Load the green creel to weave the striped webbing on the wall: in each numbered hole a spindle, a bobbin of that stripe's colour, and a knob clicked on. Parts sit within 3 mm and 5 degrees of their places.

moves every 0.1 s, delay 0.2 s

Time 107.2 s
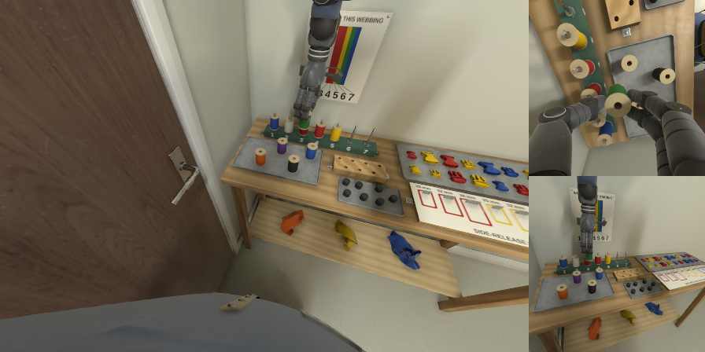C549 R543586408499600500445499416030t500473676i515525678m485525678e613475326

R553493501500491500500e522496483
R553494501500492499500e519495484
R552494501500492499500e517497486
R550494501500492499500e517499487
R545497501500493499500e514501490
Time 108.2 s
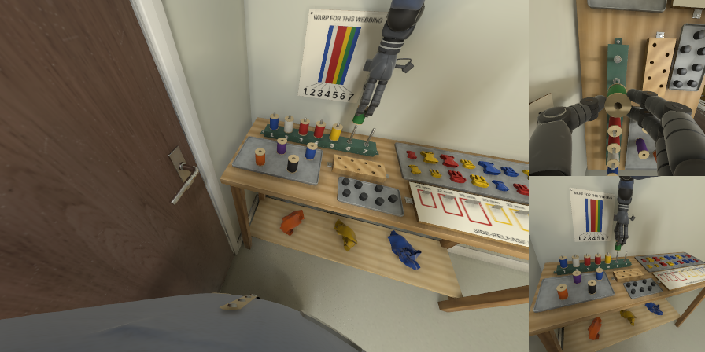C549 R593583410500600499469499405030t500473676i515525678m485525678e633472310

hold
hold
hold
R499498499
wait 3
R499501500
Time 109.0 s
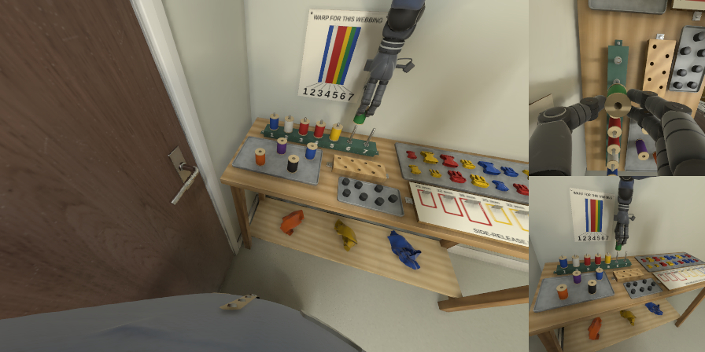C549 R593582410500600499469499405030t500473676i515525678m485525678e633472310

R499505499
R499506499
R498506499
R498506499
R498509499
R499515499
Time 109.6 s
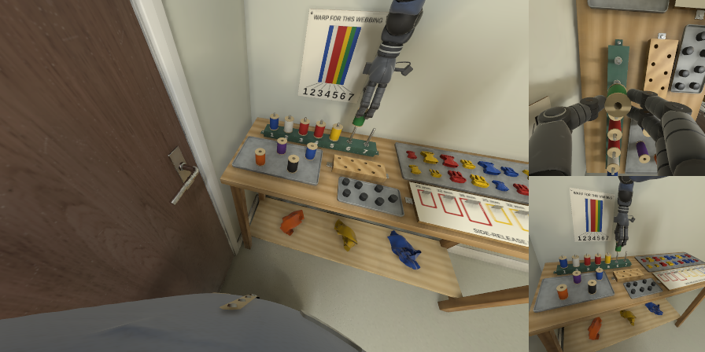C549 R594585410500600499469499405030t500473676i515525678m485525678e634473311

R499522499
R499528499
R498529499e503516509
R499526499
R498519499
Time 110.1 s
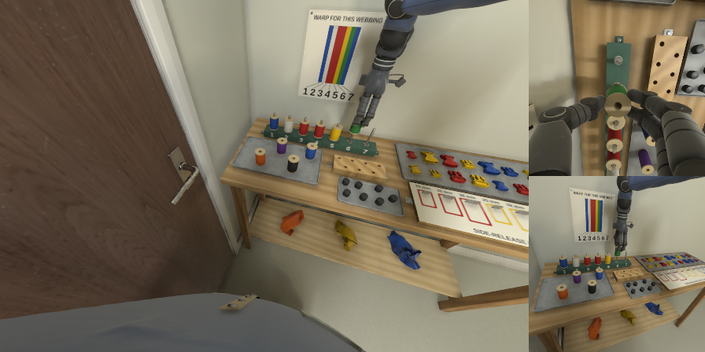C549 R594595410500600499469499405030t500473676i515525678m485525678e636479313

R499513498
R499507499
hold
hold
hold
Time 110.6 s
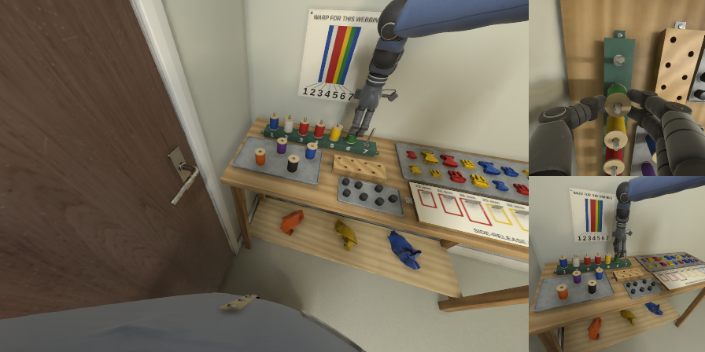C549 R594606410500600499469499405030t500473676i515525678m485525678e637484315

Rt500512496i500490497m500491497
R499497499t500499500i500499500m500499500
Rt500499500i500501500m500501500
Rt500498500i500503500m500503500
Rt500497500i500504500m500504500
R499496499t500492500i500509500m500509500
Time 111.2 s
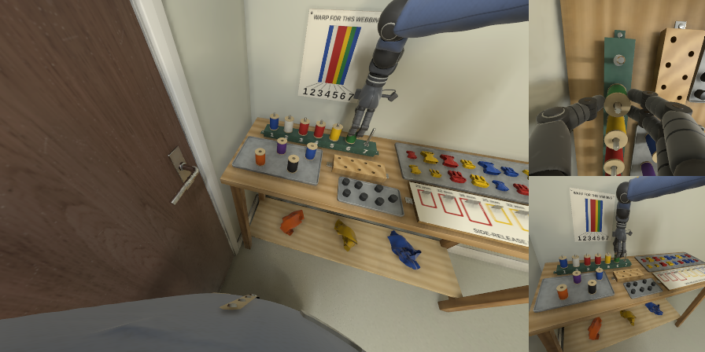C549 R594605410500600499469499405034t500470676i515527678m485526678e637484315

R498485499t500491500i500510500m500510500
R497473499t500494500i500507500m500507500
R492468498
R486472495m500501500
R474481491e490490501
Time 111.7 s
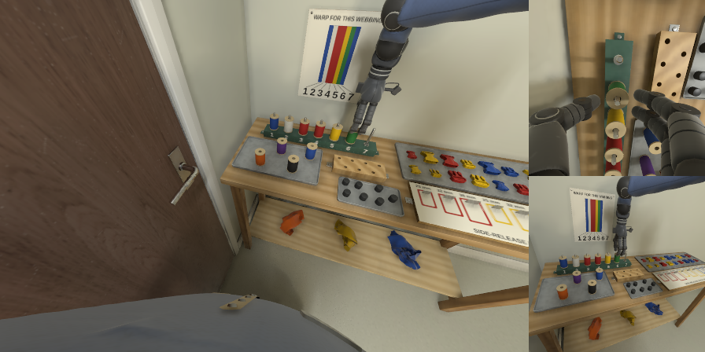C549 R593598409500600499469499405053t500461676i515537678m485537678e637481314

R463491487e489492503
R456500484
R454505483500500500500
R454510483
R454513483
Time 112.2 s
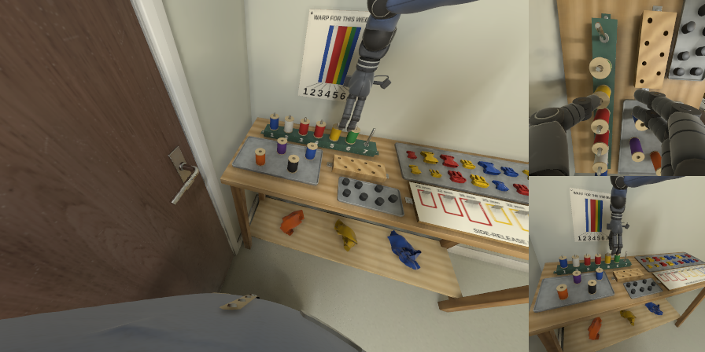C549 R577593404501600499469500405054t500461676i515537678m485537678e632476314

R454515483
R457516484e488508514
R465517487501500501500
R475517491
R487510495
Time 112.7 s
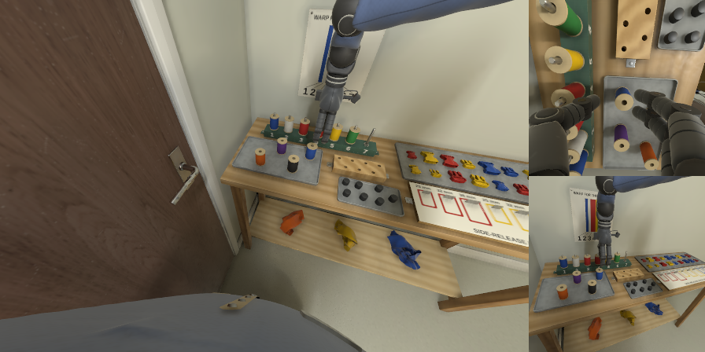C549 R553601396501600500469500405054t500461676i515537678m485537678e626478321

R495502498
hold
hold
R499508499t500505500i500495500m500495500
R499516499
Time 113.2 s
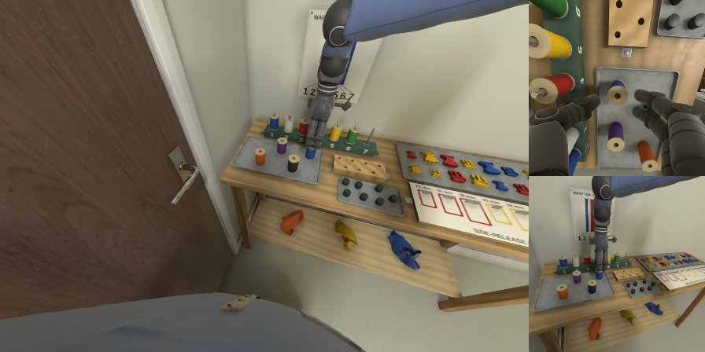C549 R549605394500600500469500405054t500461676i515537678m485537678e624481323

R499519499i500495500m500495500
R499515500t500505500i500495500m500495500
R499511499i500495500m500495500
R498507499t500504500i500495500m500495500
R498503499t500504500i500495500m500495500
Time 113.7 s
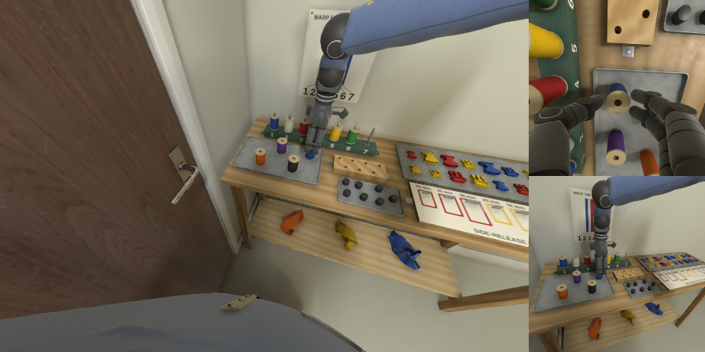C549 R549613394500600500469500405041t500467676i515531678m485531678e625486326

Rt500504500i500495500m500495500
Rt500499500i500499500m500499500
Rt500508497i500493498m500494498
Rt500518494i500487496m500487496
R499497499t500525491i500482494m500482494
R500485499e498491496
